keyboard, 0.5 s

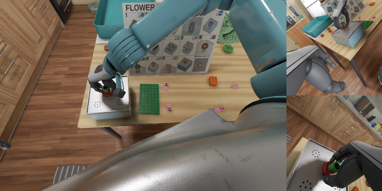R -138 373 216, 1 100 0, -97 1 26, 35, tips 16 22 124, 24 72 125, 6 72 125. L -378 327 -13, 18 98 -7, -29 -2 -96, 28, tips 15 -17 124, 15 -77 126, 7 -43 74. Base. Camera 488, 0 89 46, 100 0 0

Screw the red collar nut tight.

R> a1 s1 e40 x15
